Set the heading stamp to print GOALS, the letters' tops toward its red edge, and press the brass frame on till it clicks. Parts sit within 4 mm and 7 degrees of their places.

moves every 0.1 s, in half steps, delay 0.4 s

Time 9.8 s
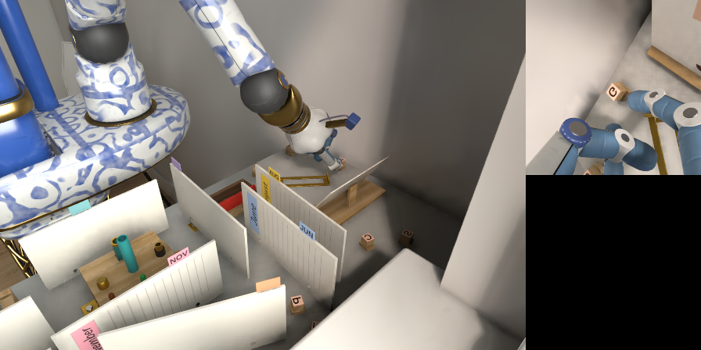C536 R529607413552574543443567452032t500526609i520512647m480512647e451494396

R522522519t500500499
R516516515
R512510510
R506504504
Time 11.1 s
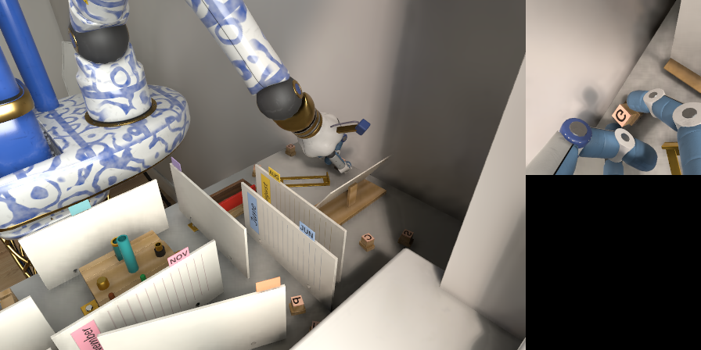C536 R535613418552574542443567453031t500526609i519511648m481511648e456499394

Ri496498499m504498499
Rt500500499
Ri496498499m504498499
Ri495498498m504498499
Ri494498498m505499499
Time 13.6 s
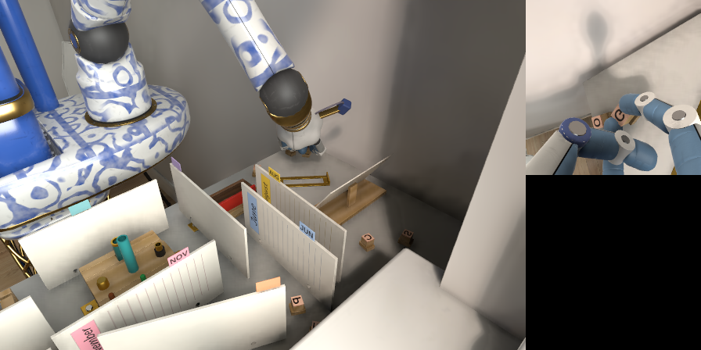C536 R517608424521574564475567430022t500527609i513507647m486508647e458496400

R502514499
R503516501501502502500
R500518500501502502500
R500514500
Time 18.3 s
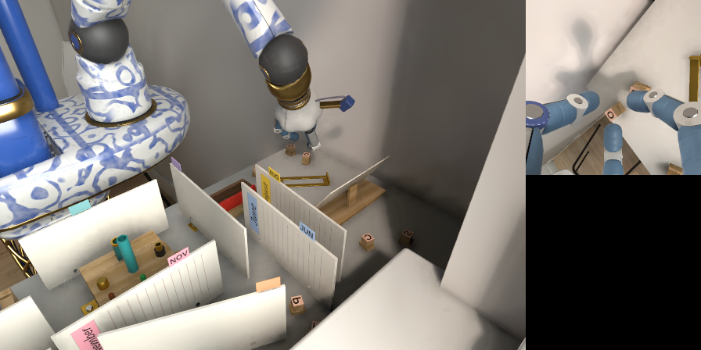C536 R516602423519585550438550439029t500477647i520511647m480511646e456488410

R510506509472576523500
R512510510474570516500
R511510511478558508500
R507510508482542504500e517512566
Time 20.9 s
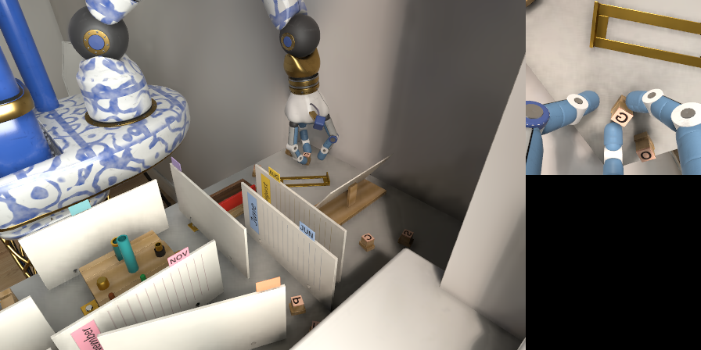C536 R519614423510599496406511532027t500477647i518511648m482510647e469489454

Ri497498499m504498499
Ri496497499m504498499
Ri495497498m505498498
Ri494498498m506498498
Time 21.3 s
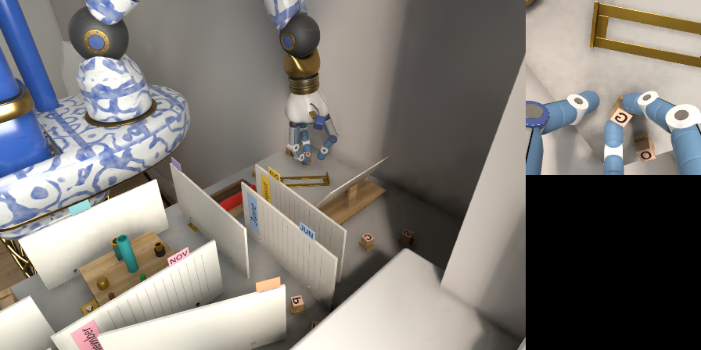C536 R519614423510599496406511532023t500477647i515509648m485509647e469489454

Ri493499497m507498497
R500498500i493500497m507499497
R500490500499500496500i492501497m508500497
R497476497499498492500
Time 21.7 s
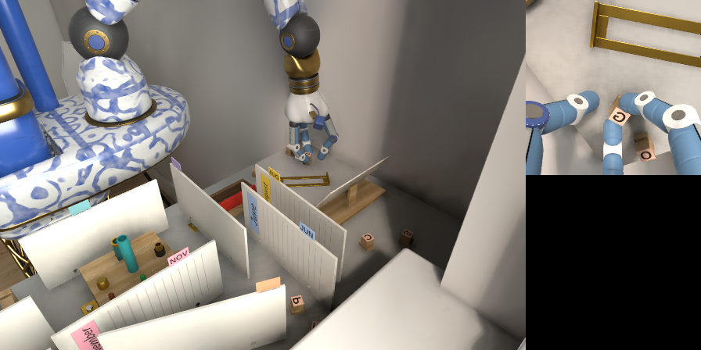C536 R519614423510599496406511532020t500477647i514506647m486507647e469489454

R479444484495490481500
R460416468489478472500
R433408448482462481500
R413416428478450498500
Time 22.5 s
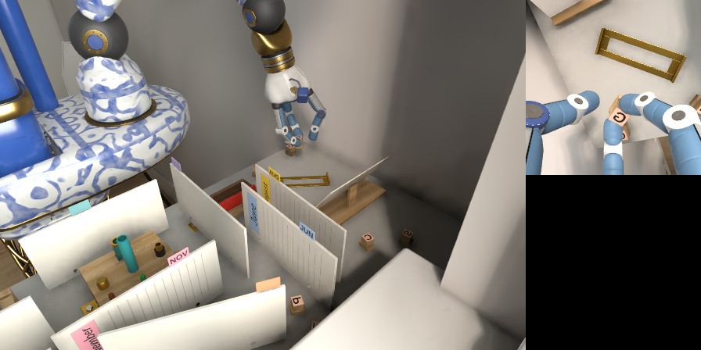C536 R511598416527596492405528514020t500477647i513507647m487507647e449475447

R410522421508444521500
R428542435514454514500
R456544457514472510500
R480532480510486505500
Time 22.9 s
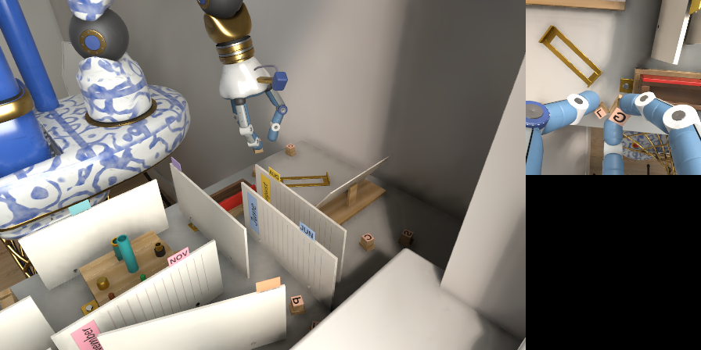C536 R490590398517598492406514468020t500477647i513507647m487507647e436471440

R493518494
R497506499502498499500
R500500500
hold
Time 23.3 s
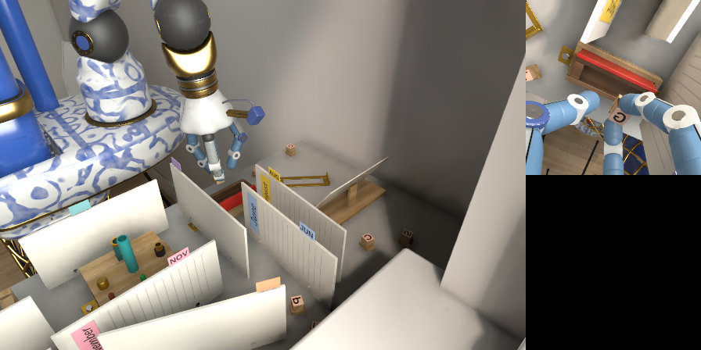C536 R474597385507600505420509440020t500477647i513507647m487507647e443474430

hold
R501504504500496500500
R505510507498494501500
R504514505498496501500
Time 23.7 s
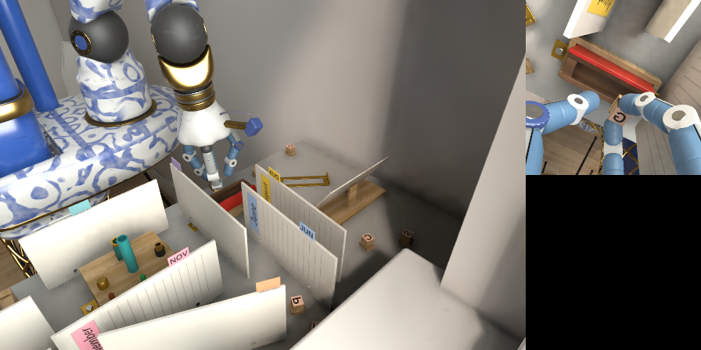C536 R473599384507599507422510438020t500477647i513507647m487507647e445476427

R501514502
R500514500
R502512499
R502512499
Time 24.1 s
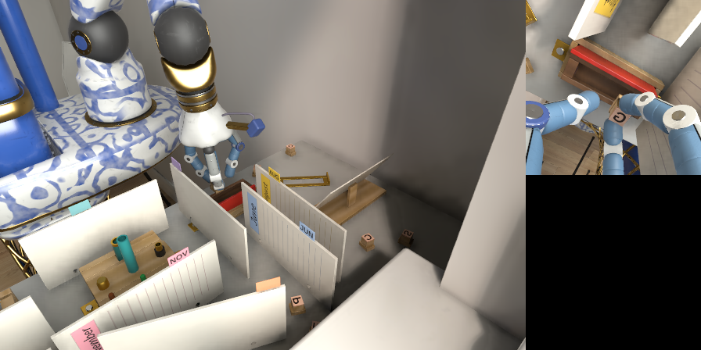C536 R474601385506600507424509436020t500477647i513507647m487507647e446476427

R499512498
R498512501
R497510503499500498500
R499506503
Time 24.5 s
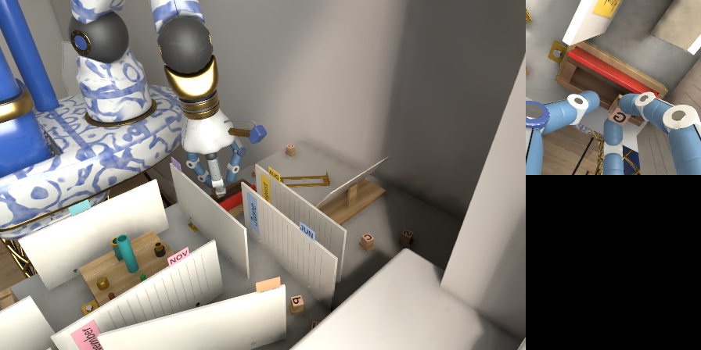C536 R474604385506600507424509436020t500477647i513507647m487507647e448477426

R500504500
hold
hold
R500500500
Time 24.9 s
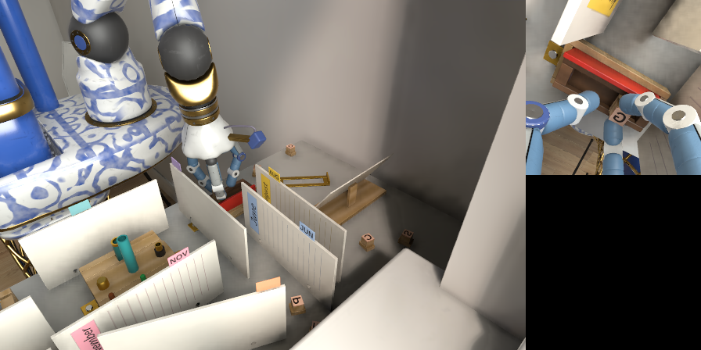C536 R474606385507600507424510436020t500477647i513507647m487507647e449478425

hold
Rt500498500i503501500m497501500
hold
Ri502502500m497502500
Ri502502500m498502500
Ri503502500m497502500
Rm498501500
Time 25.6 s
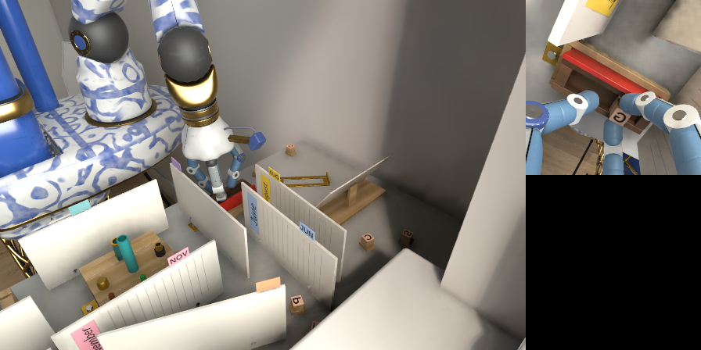C536 R474607385507600507424510436022t500476647i515508647m485508647e449478424

Ri504502501
Ri505502501
hold
Ri504502501
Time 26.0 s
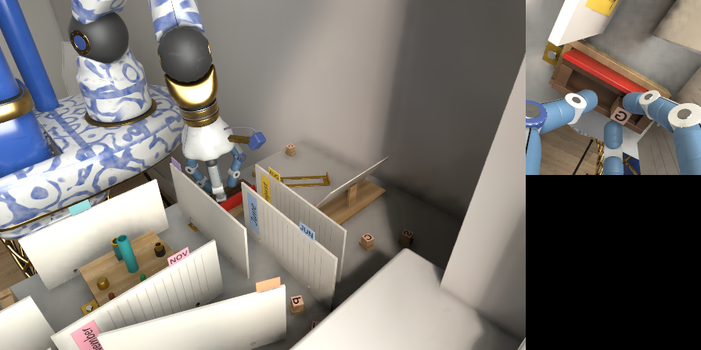C536 R474607385507600507424510436027t500475647i517509647m482510647e449478424

Ri501502501
Ri499501501
Ri496500500
hold
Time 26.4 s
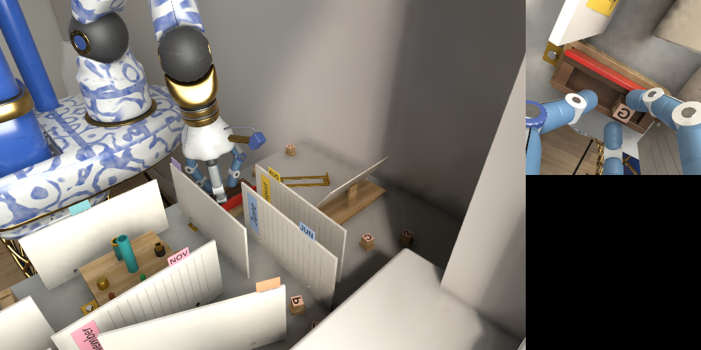C536 R474607385507600507424510436030t500475647i520510647m482510647e449478424

Ri497500500
hold
Ri502500501
Ri504499501
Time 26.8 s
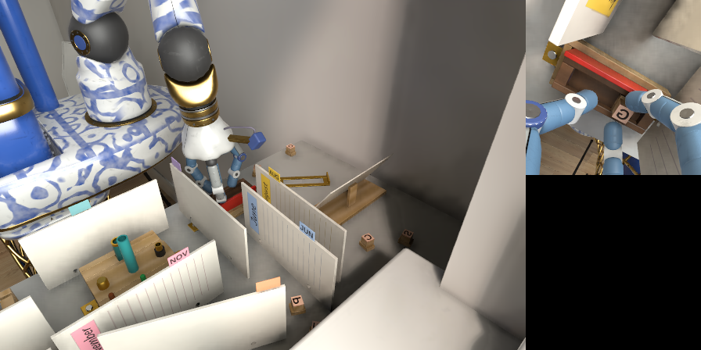C536 R474607385507600506424510436028t500475647i517510647m482510647e449478424

R500492500i505498500
R502478499500498500500i505497499
R504452505498490501500i503500500
R508428510496480500500i500502500m499501500
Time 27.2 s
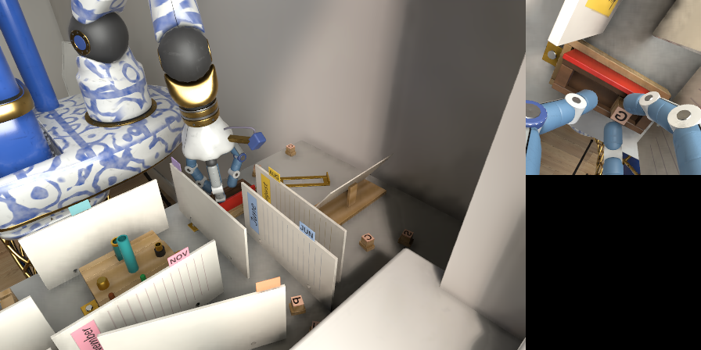C536 R474607385507600507424510436027t500475647i516510647m482510647e449478424

R516422520491462499500i499503500
R523432528487444499500
R528456534487432499500m499501499
R529480538487426499500i500501500
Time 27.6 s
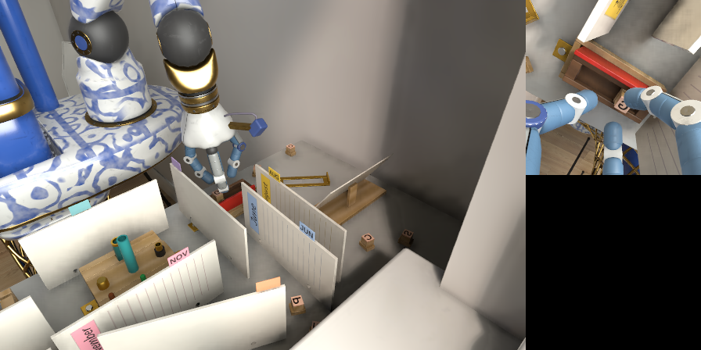C536 R475599386507600506427509432029t500475647i521508647m482510647e446476427

R530496540487422500500
R528500541487422500500
R528500541489422500500
R526500541492422501500
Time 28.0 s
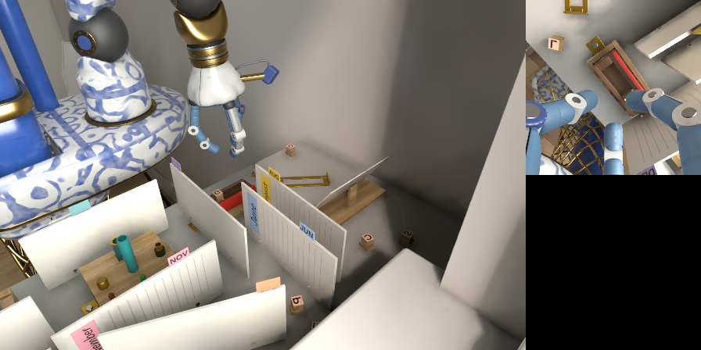C536 R480587392507600499463502407030t500475647i519511647m481511647e434471435

R524500542494422502500
R524500542494424502500
R526500541494424500500
R528500541493422498500
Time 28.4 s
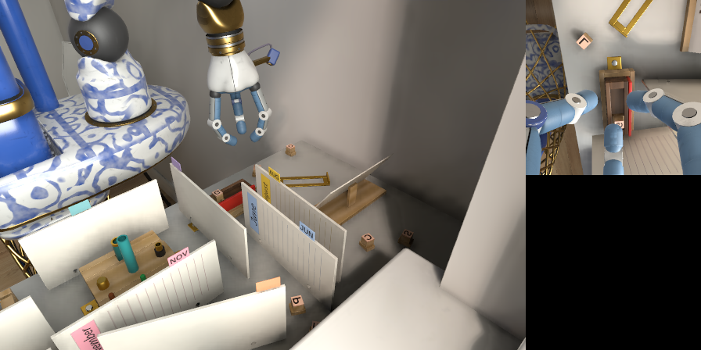C536 R486587400509599495522493403031t500475647i519511647m480512646e431470438

R529498538491422499500
R529498538491422499500
R528500541494422500500
R527500539494424502500
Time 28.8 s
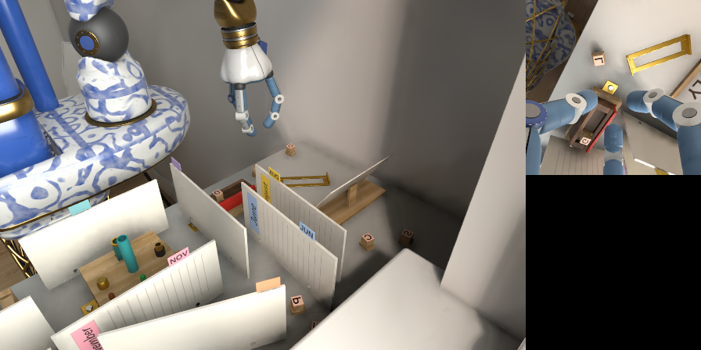C536 R492587409511599495572489432031t500475647i519511647m480512646e431470439

R529502538493422505500
R529508538495422508500
R529530538497424510500e550516490
R529554536498428511500
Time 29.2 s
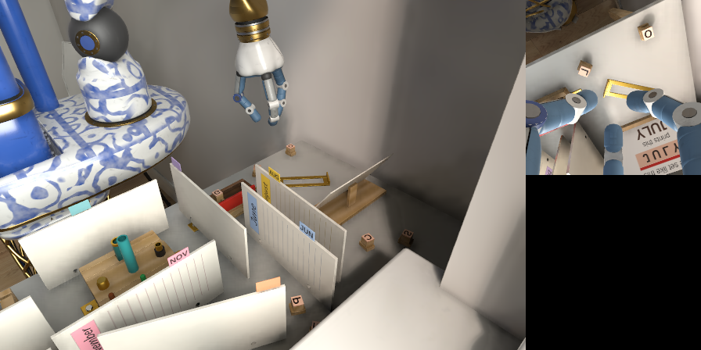C536 R498587418513599497598487485031t500475647i519511647m480512646e433470441

R524570529499440513500
R517576523500456513500
R509556512500476506500
R503530503501490502500
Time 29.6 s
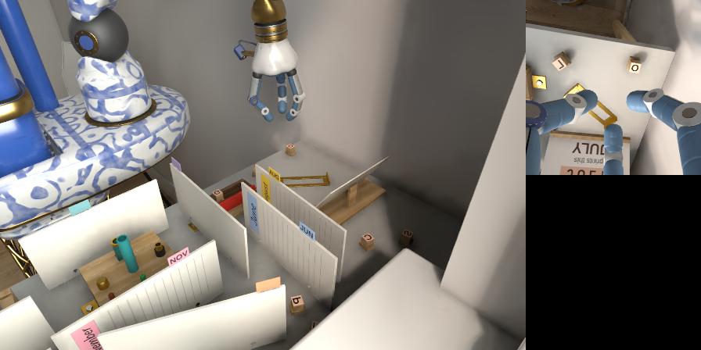C536 R504591426508600499591494542031t500475647i519511647m480512646e440472440

R500512500
hold
hold
hold
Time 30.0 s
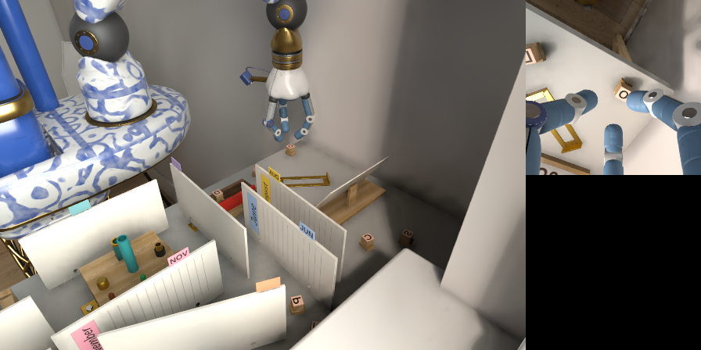C536 R507605431500600500576500565031t500475647i519511647m480512646e455479438

hold
R501512502500502500500
R500526506
R500532506500502500500
R501532502500502500500
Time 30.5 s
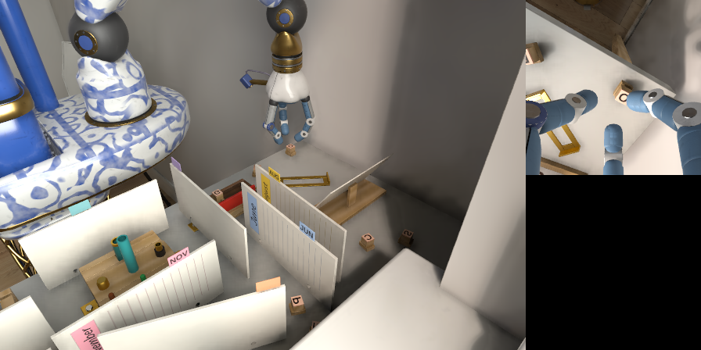C536 R507606431500600500575500566031t500475647i519511647m480512646e457480438

R500524500
R500514500
R498508501
hold
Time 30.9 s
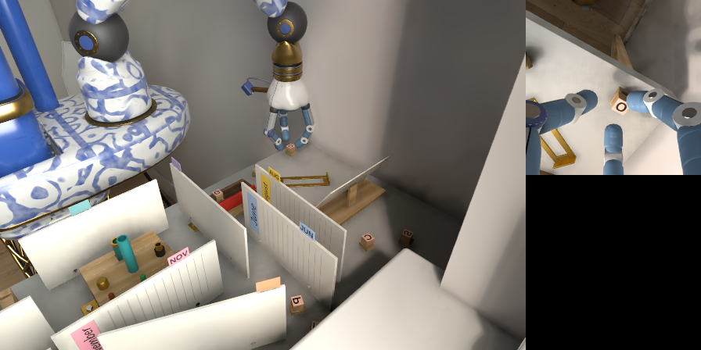C536 R507611432500600500576500565031t500475647i519511647m480512646e460482438

hold
hold
Ri497499501m502498501
hold
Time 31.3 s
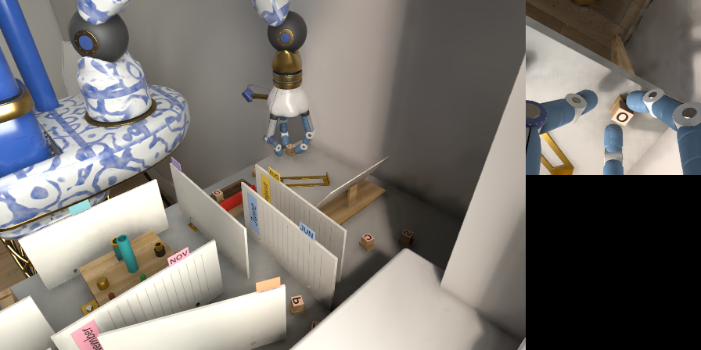C536 R507614432500600500576500565031t500475647i519511647m480512646e463484437

Rm503499501
Ri496498499m503499500
Ri496497499m503499500
Ri496497499m503498500
Ri497498499m503498500
Ri497498499m504498499
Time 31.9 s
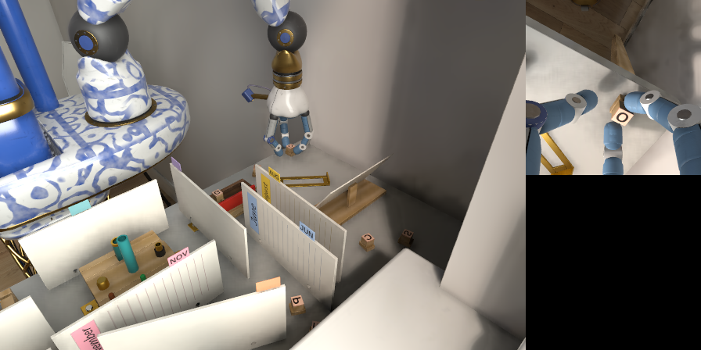C536 R507614432500600500576500565027t500475647i517510648m482510647e463484437

Ri496498499m504498499
Ri495498499m505498499
Ri494499498
Rm506498498
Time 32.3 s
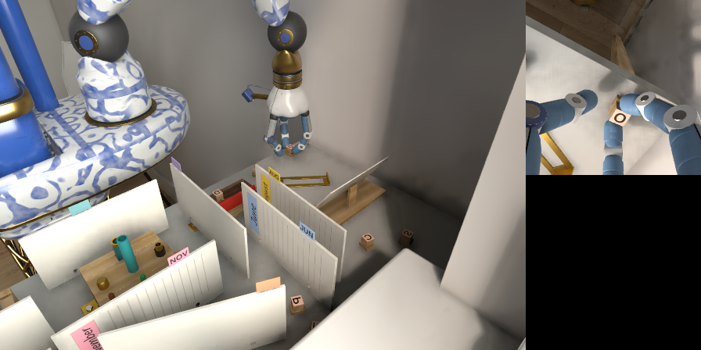C536 R507614432500600500576500565023t500475647i514508647m485509648e463484437

R500498500i494501498m507499497
R500490500500502500500
R499476498499504498500
R493446494500514496500
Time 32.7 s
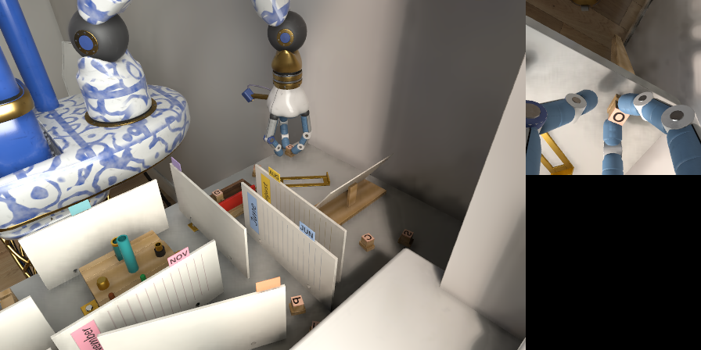C536 R507614432500600500576500565021t500475647i513506647m485508648e463484437

R486416486499528492500
R479402474500548489500
R474408465502568489500
R469436458502578489500
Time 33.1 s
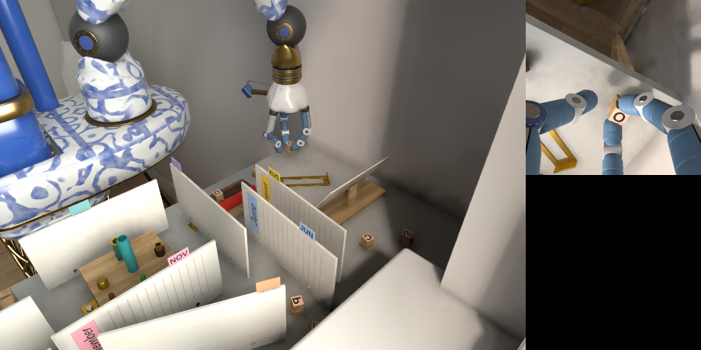C536 R507610431501600500578499562021t500475647i513507647m486507648e461482438

R467466457505582490500
R467488457506582493500
R469498456507584497500
R469500456508584499500
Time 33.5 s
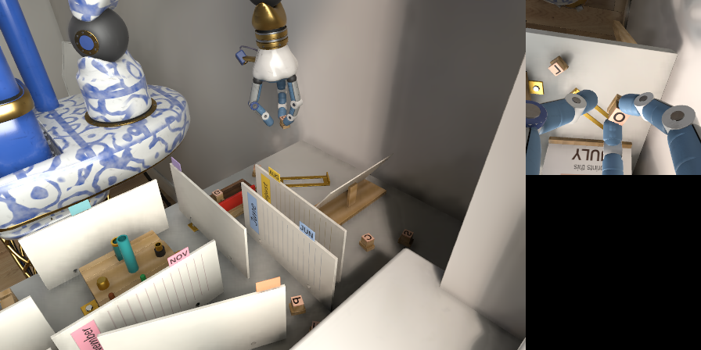C536 R503591425509600498596491526021t500475647i513507647m486507648e442473440

R469500456509582501500
R470500454509582501500
R472500453507582502500
R472500453506584500500
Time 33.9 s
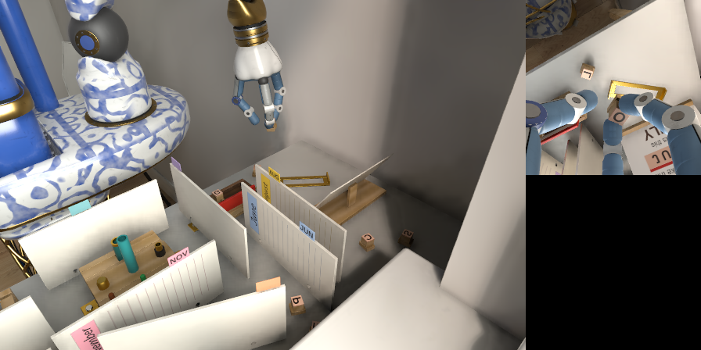C536 R496588415513599496592487464021t500475647i513507647m486507648e434470440

R473500452506584498500
R472500453506584498500
R470500454506582500500
R470500454507582502500
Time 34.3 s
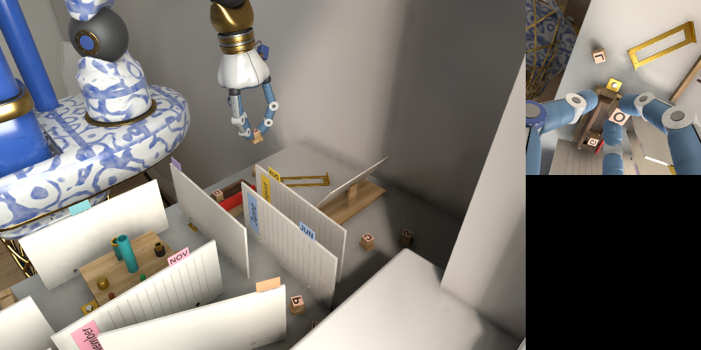C536 R489588405510599496553491416021t500475647i513507647m486507648e433470439

R469500456508584503500
R467500457508584503500
R466504460506580504500
R469522464506570504500
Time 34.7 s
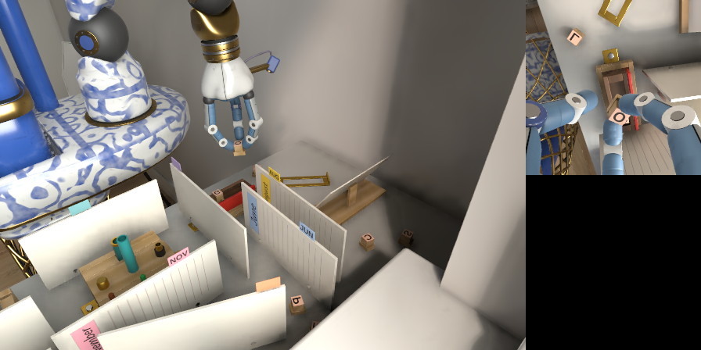C536 R482588395508600495493496400021t500475647i513507647m486507648e433470438

R477540472506556504500e540516476
R485540482503536503500
R493530492501516502500
R497518499
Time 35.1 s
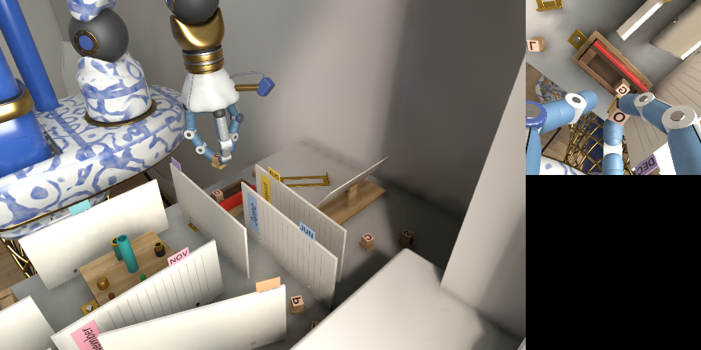C536 R475589386503600498437500422021t500475647i513507647m486507648e436471436

R500506500500502500500
hold
hold
R507502508498492501500
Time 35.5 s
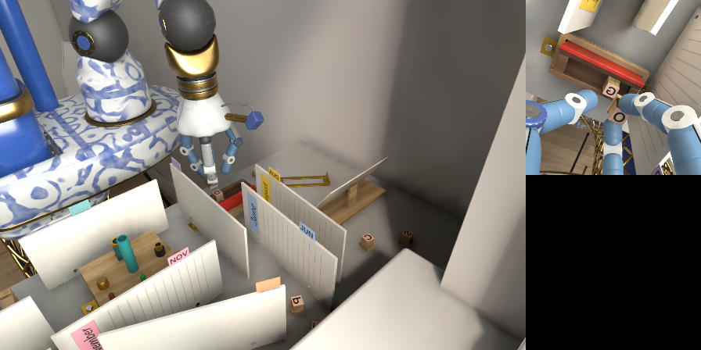C536 R472597383501600500421501439021t500475647i513507647m486507648e444474431

R514506514498486501500
R520508518500490500500
R522510519
R519508516
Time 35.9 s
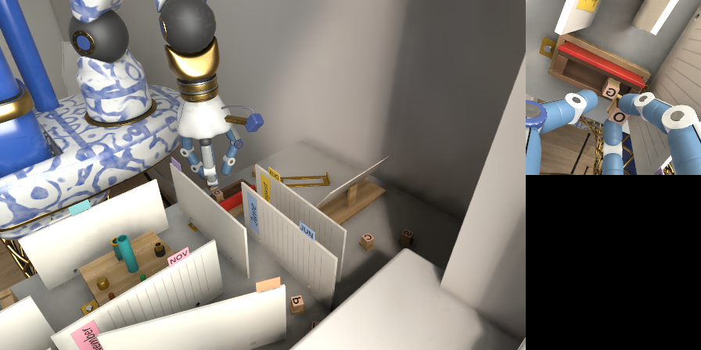C536 R472597383501600500420501439021t500475647i513507647m486507648e445475431

R512508510
R507510506
R503512501
R502514499
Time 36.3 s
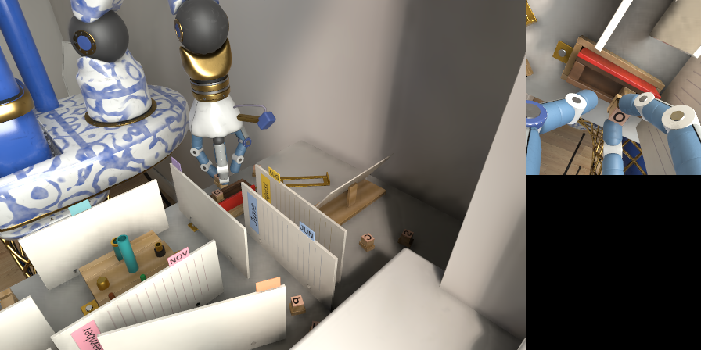C536 R476599387500600500424500435021t500475647i513507647m486507648e447475432

R499516498
R493512494
R489508489
R487504488
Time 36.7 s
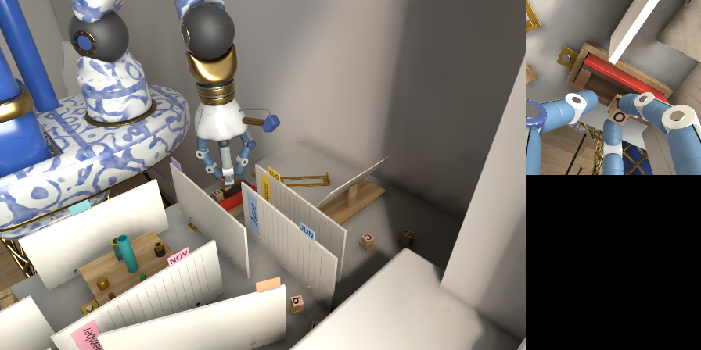C536 R478602388501600500424500435021t500475647i513507647m486507648e449476432

R485500489
R488498492
R493500494
R497502499
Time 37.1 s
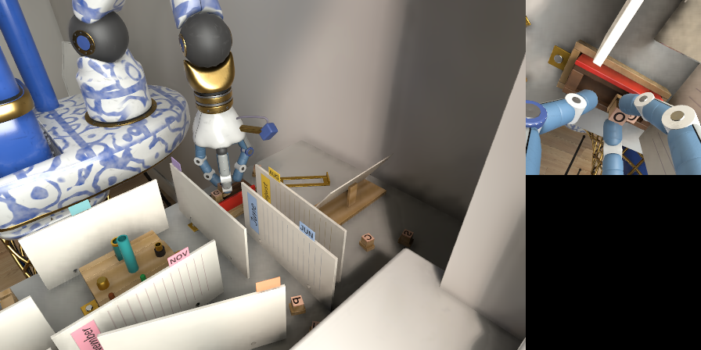C536 R476604386501600500424500435021t500475647i513507647m486507648e450478430

R501504502
R501504502
R499506503
R498508501
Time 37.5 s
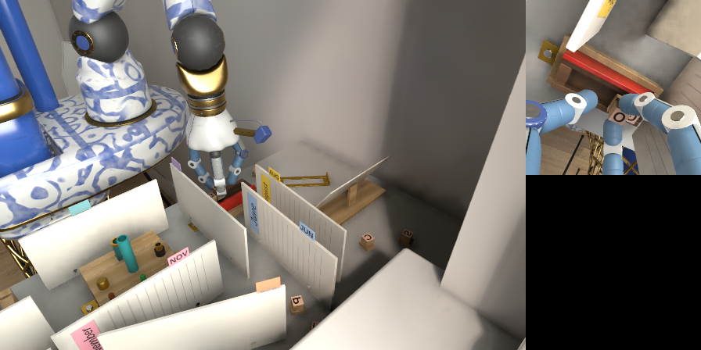C536 R474604385501600500424500435021t500475647i513507647m486507648e450477429

R500508500
R502506499
hold
hold
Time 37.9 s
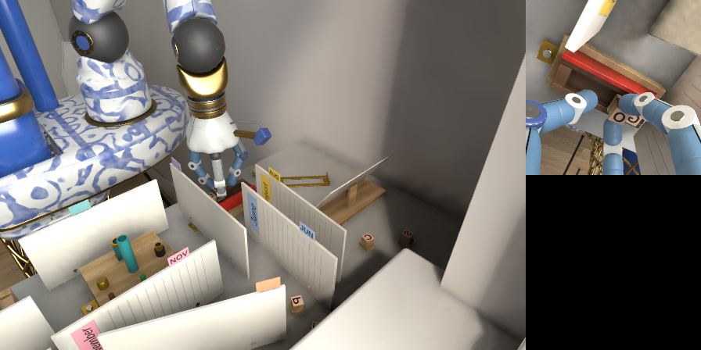C536 R474606385501600500424500435021t500475647i513507647m486507648e450478429

hold
Ri503501500m497501500
hold
Ri503502500m497502500
Ri502502500m498502500
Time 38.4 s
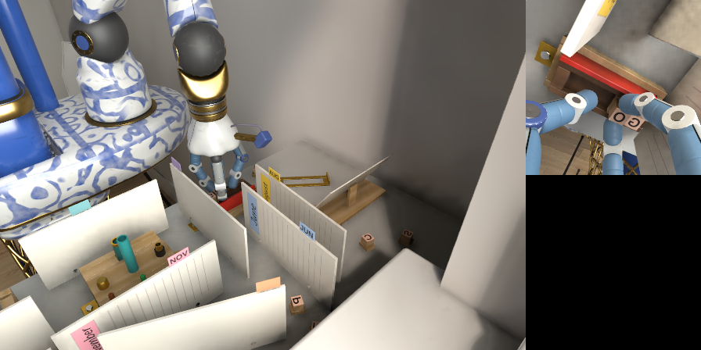C536 R474607385501600500424500435021t500475647i513507647m486507647e451478428

Ri503502500m498502500
Rm498502500
hold
Rm499500500
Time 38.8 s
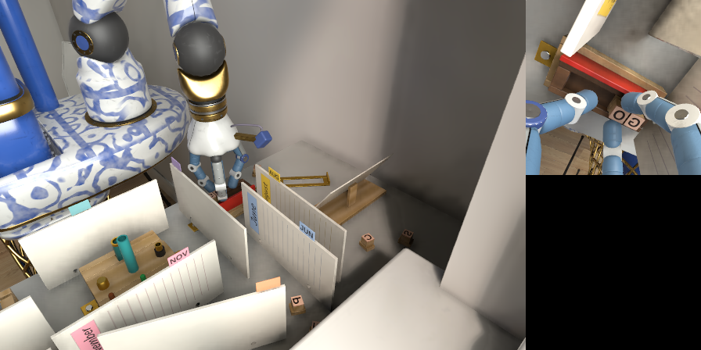C536 R474607385501600500424500435026t500475647i516509647m483509647e451478428

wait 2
R500492500
R500480500500498500500
R504452499497492499500i501501500m500501500
R511420496497482499500m500501499
R522396492495462498500i501501499
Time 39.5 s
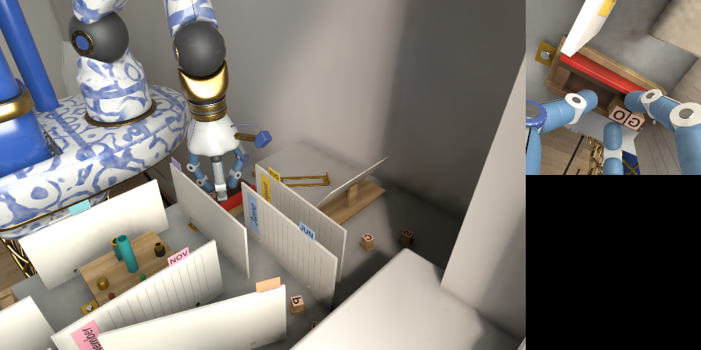C536 R474606385501600500424500435029t500475647i518510647m481510647e451478428

R533386485492444497500
R538396481487432494500
R543416479482424492500
R546448480477420490500m499500500
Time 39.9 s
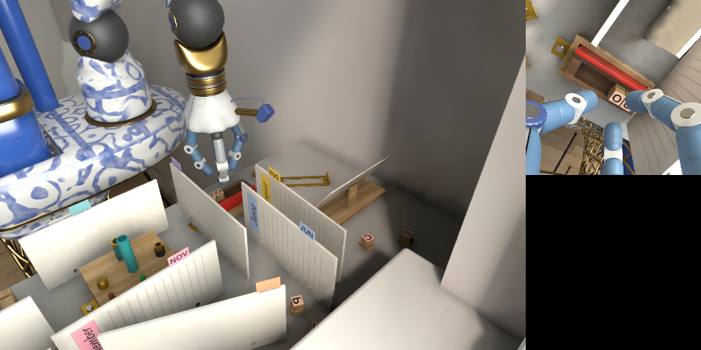C536 R476593384502600498432500427030t500475647i519511647m481511647e444474432

R546478480472420489500
R546494480465422487500
R546500480459424488500
R544500481455426489500
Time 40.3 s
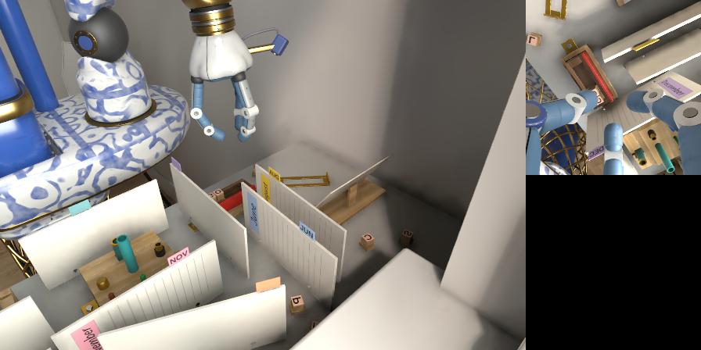C536 R485573380511599490478492403030t500475647i519511646m481511647e431470436

R544500481452428492500
R544502481450430498500
R544502481449432502500
R540502483453440505500
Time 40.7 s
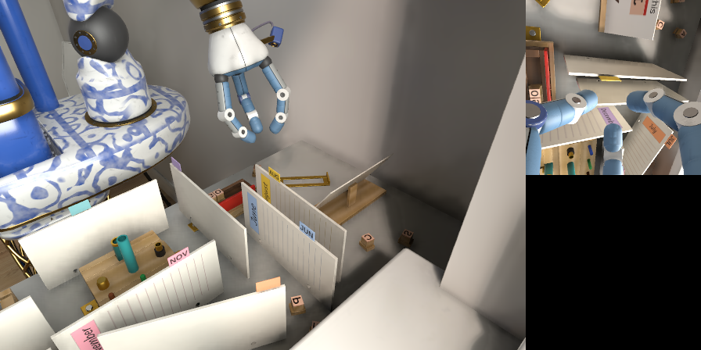C536 R496572375529592475533466412031t500475647i519511646m480511647e428469437

R535502485457450505500
R535500485458452507500
R540500481454446515500
R546500480455442523500
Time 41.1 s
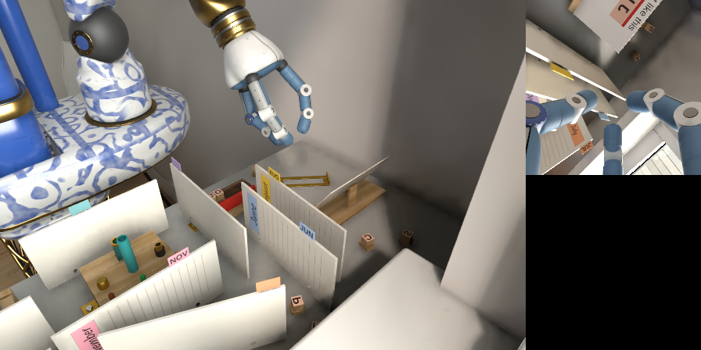C536 R506572371546581463568441456031t500475647i519511646m480511647e429469436

R549500482458442531500
R548498480463440538500
R547498478468440544500
R547498476474440550500
